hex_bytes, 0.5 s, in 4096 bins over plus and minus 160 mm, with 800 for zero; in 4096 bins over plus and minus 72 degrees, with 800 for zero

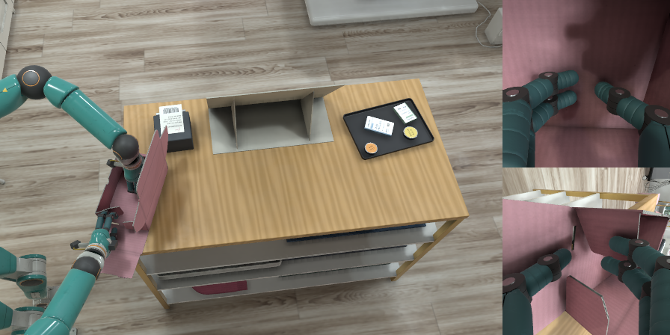R -410 1345 518, 3 63 78, -6 -78 63, 34, tips 0 -24 146, 12 31 147, -12 23 147. L -342 1365 669, -1 100 0, 20 0 98, 17, tips 0 17 143, 12 -16 145, -12 -17 144. Base. Camera 2203, 1 88 47, 100 -1 0

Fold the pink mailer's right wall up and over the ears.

8C168253073071D842C1C8008008008007AF801800800800800800800800800800CE6800800800800800800800800800800800800
